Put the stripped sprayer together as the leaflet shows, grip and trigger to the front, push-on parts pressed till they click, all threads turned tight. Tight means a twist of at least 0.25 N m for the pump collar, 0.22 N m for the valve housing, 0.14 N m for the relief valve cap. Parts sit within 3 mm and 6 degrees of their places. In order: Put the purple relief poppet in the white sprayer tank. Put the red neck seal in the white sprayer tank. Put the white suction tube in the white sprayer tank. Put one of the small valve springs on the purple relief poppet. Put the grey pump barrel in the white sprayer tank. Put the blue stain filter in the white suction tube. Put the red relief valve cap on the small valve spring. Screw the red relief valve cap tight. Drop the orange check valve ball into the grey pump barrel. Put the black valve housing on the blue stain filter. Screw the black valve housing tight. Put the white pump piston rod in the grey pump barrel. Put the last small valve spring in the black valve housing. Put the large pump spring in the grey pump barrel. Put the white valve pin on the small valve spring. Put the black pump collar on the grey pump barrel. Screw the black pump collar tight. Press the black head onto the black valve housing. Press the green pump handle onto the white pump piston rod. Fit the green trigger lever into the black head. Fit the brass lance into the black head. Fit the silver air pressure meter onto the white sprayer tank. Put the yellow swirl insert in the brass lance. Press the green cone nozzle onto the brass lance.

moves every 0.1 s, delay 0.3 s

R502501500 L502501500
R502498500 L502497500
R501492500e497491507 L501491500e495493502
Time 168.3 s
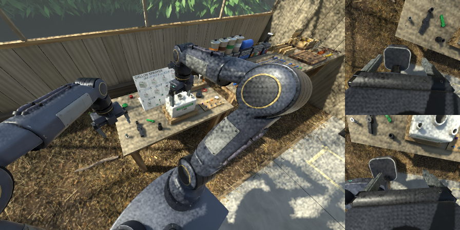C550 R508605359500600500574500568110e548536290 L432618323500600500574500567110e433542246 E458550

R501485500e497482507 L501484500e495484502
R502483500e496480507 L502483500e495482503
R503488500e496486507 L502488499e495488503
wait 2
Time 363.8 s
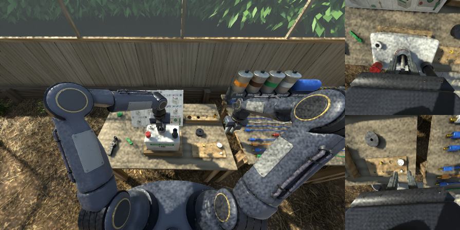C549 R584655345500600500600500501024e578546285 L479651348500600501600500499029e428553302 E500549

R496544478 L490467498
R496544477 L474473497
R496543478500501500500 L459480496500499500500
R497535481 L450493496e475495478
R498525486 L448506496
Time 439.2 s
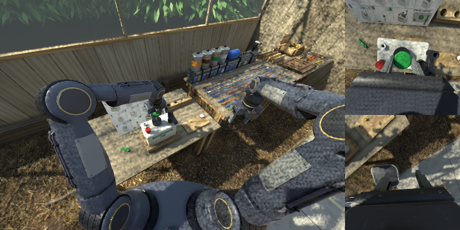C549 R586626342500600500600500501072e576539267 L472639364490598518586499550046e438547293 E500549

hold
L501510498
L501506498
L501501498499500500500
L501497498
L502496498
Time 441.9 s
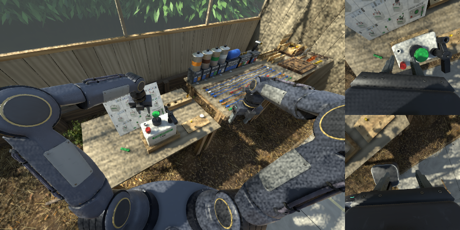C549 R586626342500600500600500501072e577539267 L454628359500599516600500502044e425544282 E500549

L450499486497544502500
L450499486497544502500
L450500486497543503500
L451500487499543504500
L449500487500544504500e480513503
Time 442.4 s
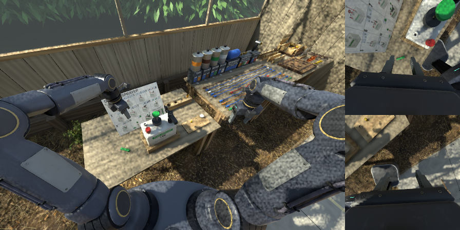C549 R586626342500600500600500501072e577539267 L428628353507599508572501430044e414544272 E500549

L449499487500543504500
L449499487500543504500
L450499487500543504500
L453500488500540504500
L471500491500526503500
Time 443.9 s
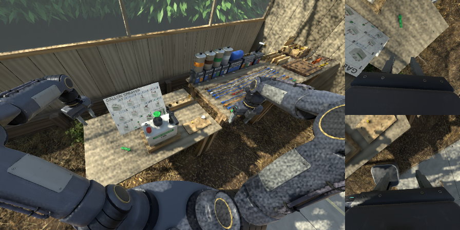C549 R587626342500600500600500501072e577539266 L386627343501600500457500410044e403549267 E500549

B528450572
B530449574
B530449574
B529452570
B525457562
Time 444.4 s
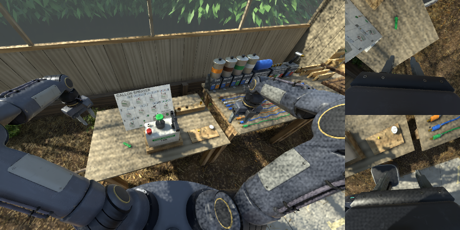C549 R586626343500600500600500501072e574539265 L384627344500600500457500410044e400549268 E500549

B519464551
B515472540
B510482527
hold
hold
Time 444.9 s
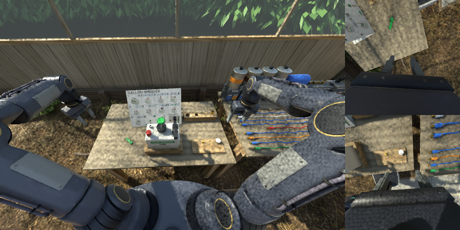C549 R583627345500600500600500501072e571539270 L382627346500600500457500410044e397550272 E500549

hold
hold
hold
hold
hold
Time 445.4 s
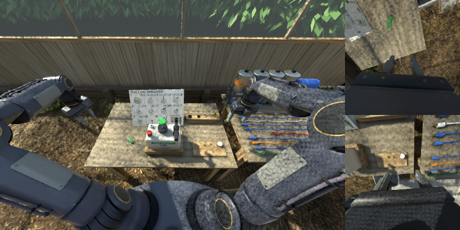C549 R583626345500600500600500501072e573539273 L382627346500600500457500410044e399550271 E500549

hold
L511518500500503500500
L522537502500506500500
L528548503500507500500
L527546503501507500500
L527545502500507500500
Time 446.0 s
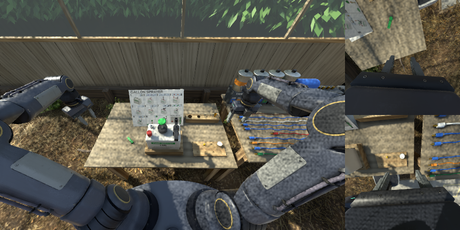C549 R583626345500600500600500501072e573539273 L383629346500600500456500410044e398551272 E500549

L527544502500507500500
L528546502500507500500
L527546502501507500500
L527546503501507500500
L527546503501507500500
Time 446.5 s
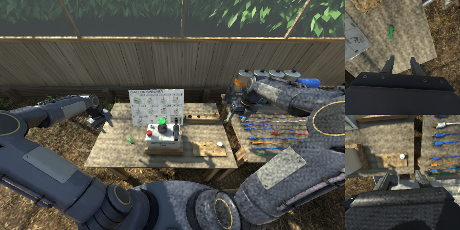C549 R583627345500600500600500501072e573539273 L398654348500600499445500417044e395557280 E500549

L527546503500507500500
L526543502500507500500
L522537501500505500500
L516527501501503500500e504518519
L510515501e501512511
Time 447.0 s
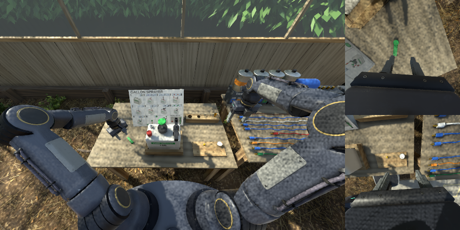C549 R583627345500600500600500501072e573539272 L412679350500600500434500425044e395568295 E500549

L505507500
hold
hold
hold
hold
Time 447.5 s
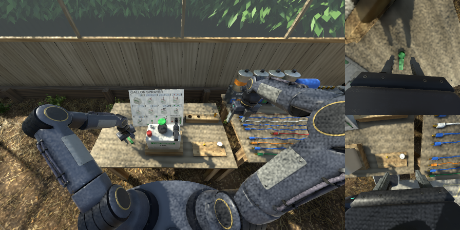C549 R583627345500600500600500501072e573539272 L420693351500600500430500428044e396576303 E500549

hold
hold
hold
L499498499
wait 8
L501510500500499501500
L502520500
L502520499
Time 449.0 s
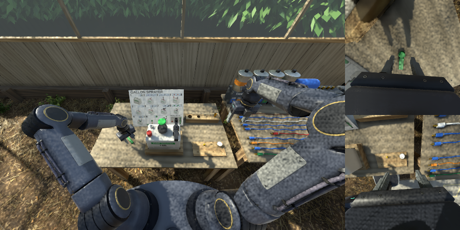C549 R583627345500600500600500501072e573539273 L419692351500600500430500428044e396575303 E500549

L500513499
L500506499
hold
hold
L500500499500500500460
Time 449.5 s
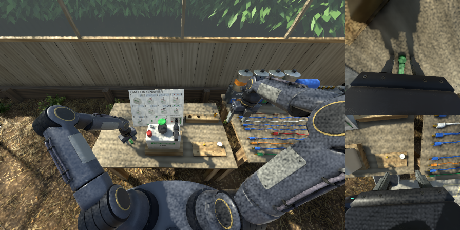C549 R583627345500600500600500501072e573539272 L420700351499600500431500428044e397580307 E500549

L500500499500500500460
L500499499500500500460
hold
L500499500500500500463
hold
hold
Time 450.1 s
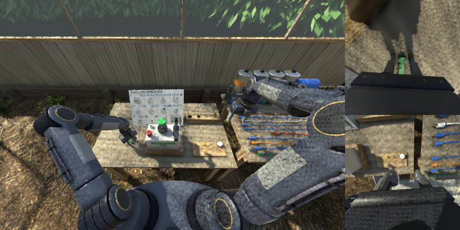C549 R583627345500600500600500501072e573539272 L420700351499600500431500428030e397580307 E500549

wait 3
L507484498500494500500
L515468498500488500500
L524456498500483500500
L528453497500481500500
L529451496500479500500
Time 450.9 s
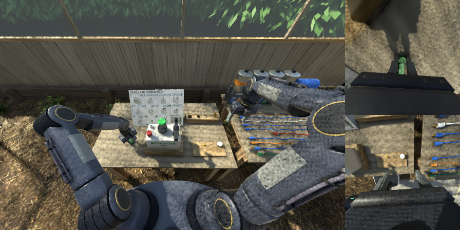C549 R583627345500600500600500501072e573539272 L421698351500600500433500426021e398579307 E500549

L529451496500478500500
L529452497500479500500
L530450497500479500500
L529452497500479499500
L530451497500478499500
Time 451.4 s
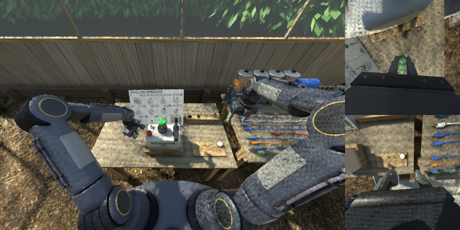C549 R583627345500600500600500501072e573539273 L434674350499600500463500407021e407561300 E500549

L531452497499477500500
L532454496499476500500
L535456496500474500500
L539458496501471500500
L541467496500471500500
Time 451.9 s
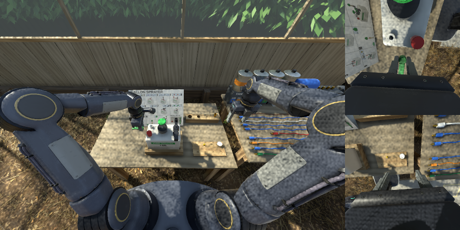C549 R583627345500600500600500501072e573539273 L451648349499600500503500400021e416549291 E500549

L543477496500472500500e519499507
L547488496500467500500
L548496495500461499500
L549499495500460499500
L549499495500462500500
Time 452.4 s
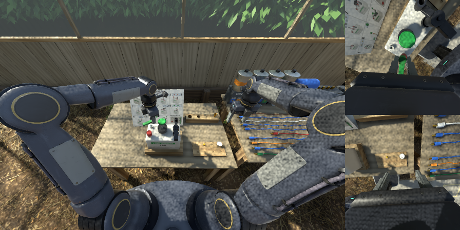C549 R583627345500600500600500501072e572539273 L471629347499600500551500414021e426545289 E500549

L547501495500464500500
L544504495501466500500
L535507496501472500500
L525507497501479499500
L514505498500488499500
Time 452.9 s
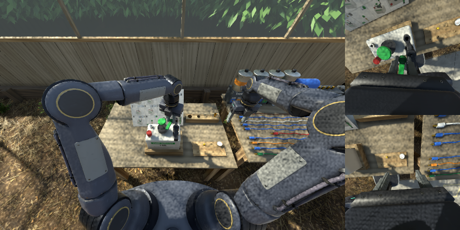C549 R583627345500600500600500501072e572539272 L497628345499600499594501466021e442545295 E500549

L505502499
L501500499
hold
hold
hold
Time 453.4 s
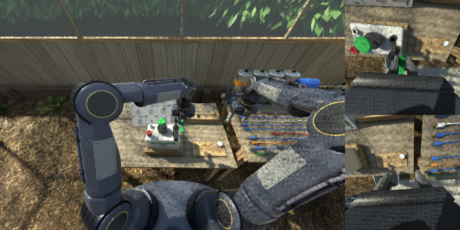C549 R583627345500600500600500501072e572539272 L509631344499600499600501498021e452547297 E500549

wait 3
L498499499
hold
L498500499
hold
hold
L499499499
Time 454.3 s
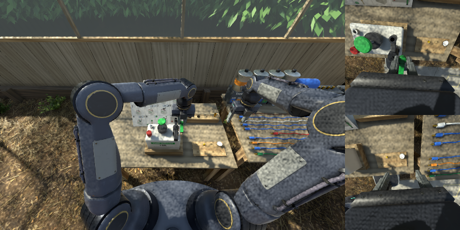C549 R583627345500600500600500501072e572539273 L509631344499600499600500497021e452547297 E500549

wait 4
L494500498501499500500
L489501496
L487501495500499499500
L487502496500499499500
L487502496
L488502496500499500500
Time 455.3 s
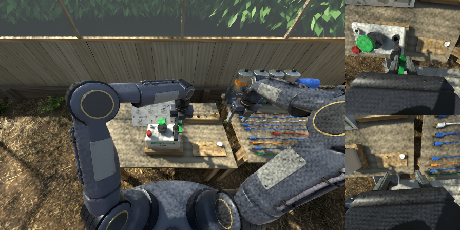C549 R583627345500600500600500501072e572539273 L506631343500600500600500498021e451546296 E500549

L493501497
L496502498
L499504499
L499506499
L499504499
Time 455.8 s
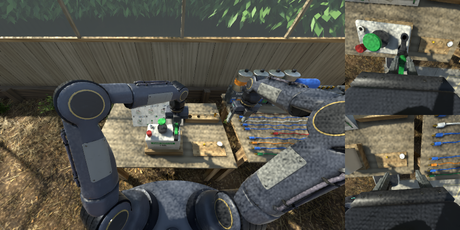C549 R583627345500600500600500501072e572539273 L502633342500600500600500500021e447545294 E500549

L499502499
hold
hold
L499503499
L499508499
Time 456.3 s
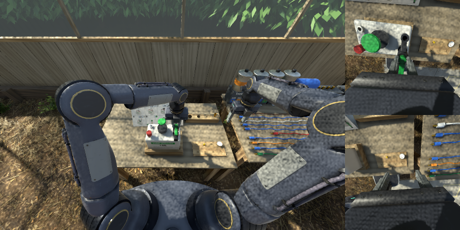C549 R583627345500600500600500501072e572539273 L501635342500600500600500500021e447545294 E500549

L499510499
L499514499
L499514499
hold
hold
L499509499
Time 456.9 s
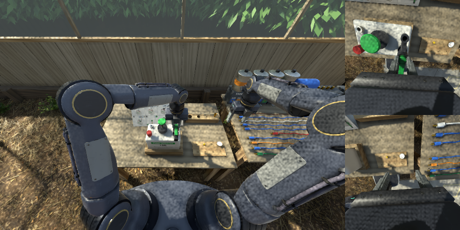C549 R583627345500600500600500501072e572539273 L502636342501600500600499500021e447545295 E500549

L499504499
L499499498
L499496498
L499495498
hold
hold
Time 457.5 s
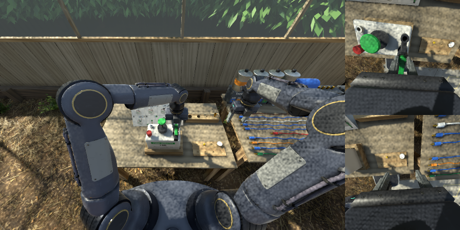C549 R583627345500600500600500501072e572539273 L501635342500600500600500500021e447545295 E500549

hold
L500498499
L500500499500500500511
hold
L499500499
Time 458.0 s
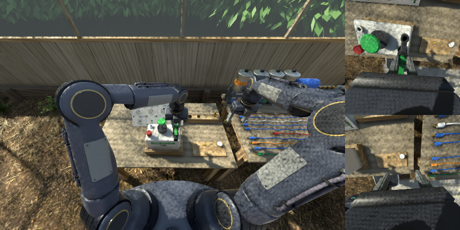C549 R583626345500600500600500501072e572539272 L501635342500600500600500500021e447545294 E500549

hold
hold
L499500499
hold
hold
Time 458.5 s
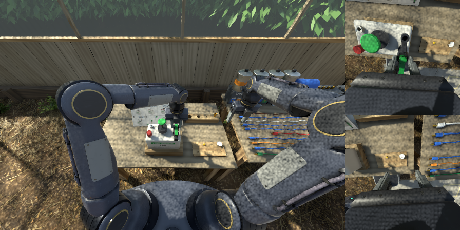C549 R583627345500600500600500501072e572539272 L502635342500600500600500500032e447545295 E500549

R500513517502500500471 L499488490507500500512
R501527535504500500500 L499478480515500500500
R501535543504500500500 L499480469524500500500
R501533542505501500500 L498492463528500500500
R501533543506501500500 L499504463528501500500
R501534544506500500500 L499512469524501499500
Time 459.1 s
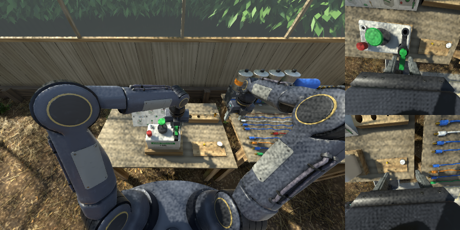C549 R584634354500600503600500501072e572542280 L501630337500599514600500500032e445541287 E500549

R502534543505500500500 L499511481513501499500
R501534544505500500500 L499505491
R501533544506500500500 L499501498
R501534544506500500500
R501532542506501500500
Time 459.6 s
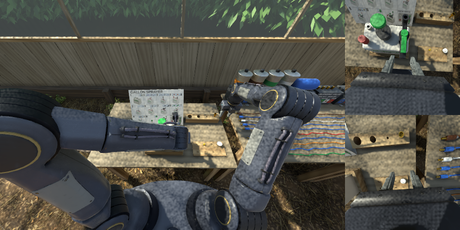C549 R585652377500599511600500500043e571554301 L501633322501586550600500498044e444534268 E500549

R501532541505501499500
R501527535504500499500
R500521527
R500511515
R500504506
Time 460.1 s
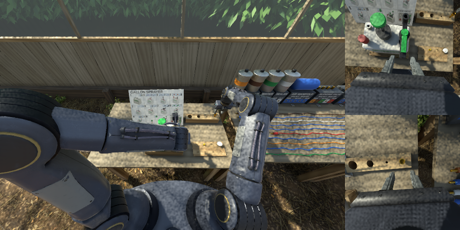C549 R585670399500598519600500499043e571574318 L501633322501587550600500498044e444534268 E500549

hold
hold
hold
hold
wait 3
R499498499
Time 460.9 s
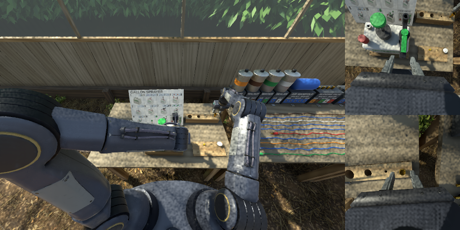C549 R586674405500598520600500500043e571584323 L501633322501587550600500498044e444534268 E500549

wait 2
R499499498
hold
R499501499
R499511500
R499522500501501500500
R499523499
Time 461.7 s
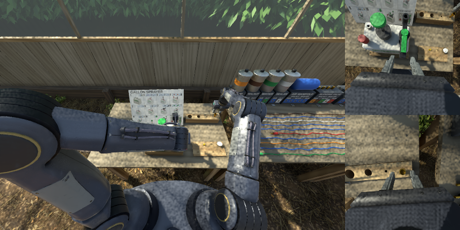C549 R586674405500598520600500500043e571584323 L501633322501587550600500498044e444534268 E500549

R499517499
R500509499
hold
hold
R499498499500500500460
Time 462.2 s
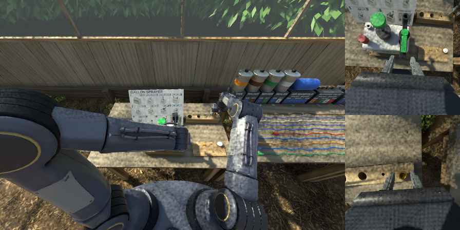C549 R585684406500598521600500499043e571589325 L501633322501587550600500498044e444534268 E500549

R499499499500500500460
R499499499500500500460
hold
R500498499500500500466
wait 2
R499499499
